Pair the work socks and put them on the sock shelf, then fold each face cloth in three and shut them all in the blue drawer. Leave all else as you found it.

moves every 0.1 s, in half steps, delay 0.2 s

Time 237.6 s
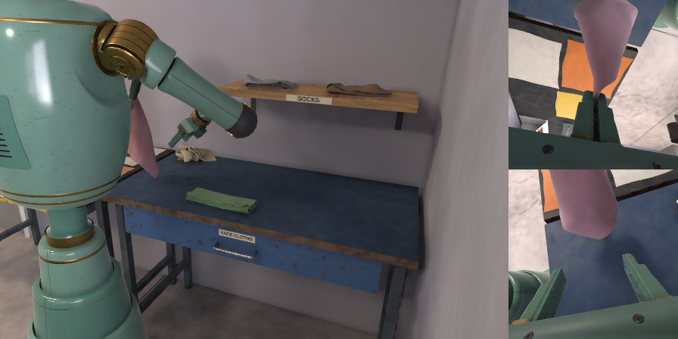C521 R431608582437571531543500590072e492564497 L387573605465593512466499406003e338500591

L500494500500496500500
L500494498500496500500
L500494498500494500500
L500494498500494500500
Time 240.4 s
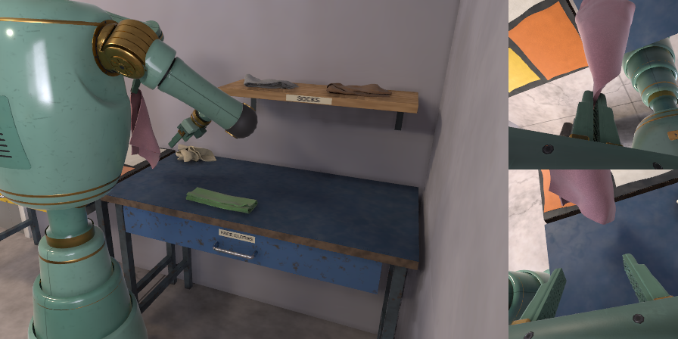C521 R431608582437571530543500590072e492565497 L388568605468593480552500414003e340500591

L500500498500464500500e487506504
L502500498500464500500e485512506
L502500500500464500500e483516508
L500500500500464500500
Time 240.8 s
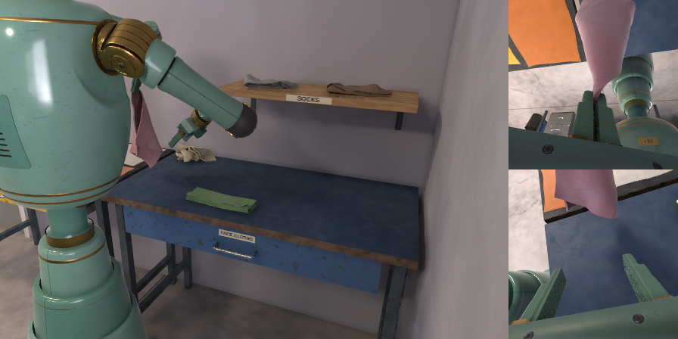C521 R431608582437571531543500590072e492564497 L388568604475593473573500432003e339501592

L500502498500464498500e481508507
L502500498500466498500e479510507
L502502498498466500500
L502502500500464500500e479512507
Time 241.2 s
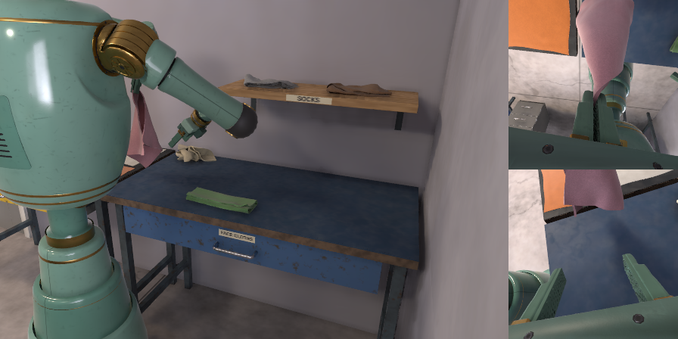C521 R431608582437571531543500590072e492565497 L389568604483593467589500454003e335504593

L502502500500464500500
L500502500500466500500e475512503
L500502500500466500500
L502502500500466500500
